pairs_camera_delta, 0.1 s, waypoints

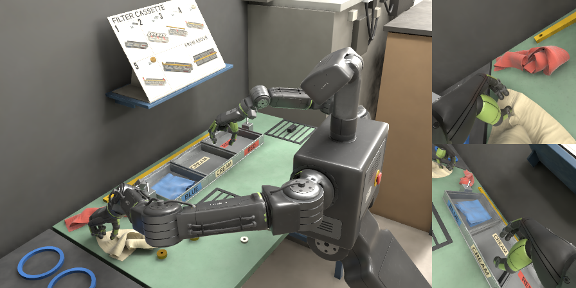R 26 -12 1628, -13 86 50, -98 -18 4, 44, tips 15 17 124, 24 76 125, 6 77 125, -10 41 66, -22 39 60. L -345 292 1381, 0 87 50, 93 19 -33, 22, tips 15 -32 123, 24 -69 125, 6 -68 125, -9 -39 64, -21 -39 58. Base. Camera 915, -5 -88 -48

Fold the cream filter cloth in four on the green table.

R: position x=-1 y=+1 z=+0 grip=+1 thumb thumb_x=+0 thumb_y=+0 thumb_z=+0 index index_x=+0 index_y=+0 index_z=+0 middle middle_x=+0 middle_y=+0 middle_z=+0 little little_x=+0 little_y=+0 little_z=+0 | L: position x=+1 y=+4 z=+1 rotation rx=-0.2 ry=+0.2 rz=+0.1 grip=+13 thumb thumb_x=-1 thumb_y=+11 thumb_z=+2 index index_x=+0 index_y=-5 index_z=+1 middle middle_x=+0 middle_y=-1 middle_z=+0 ring ring_x=+0 ring_y=+0 ring_z=+1 little little_x=+0 little_y=+0 little_z=+1 | base forward=+0 left=+0 turn_left=+0.0
